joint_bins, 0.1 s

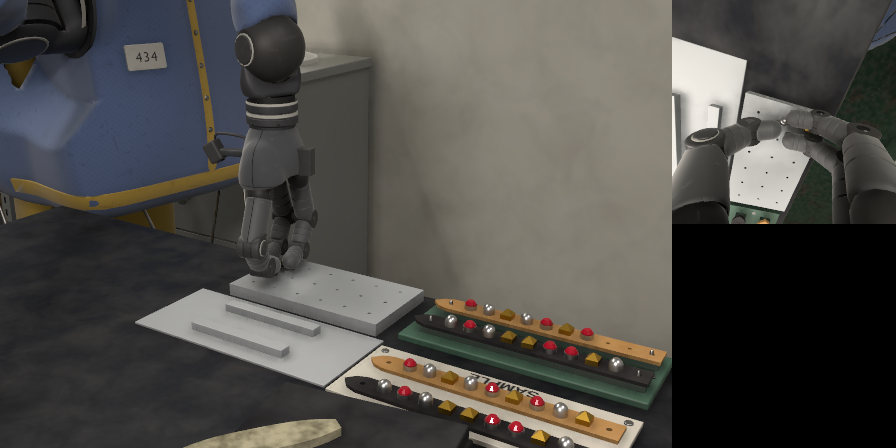R joints 121 39 -120 127 -69 13 60, 610 -187 20, 0 -1 -100, -40 91 -1, 3, tips 0 -14 159, 15 12 161, -15 9 159. Torso joints 444. Base. Camera 1312 -801 396, -66 68 -32, 72 70 0

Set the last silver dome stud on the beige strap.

128 128 128 128 128 129 128 0 128 128 128 128 128 128 128 128 128 128 128 128 128
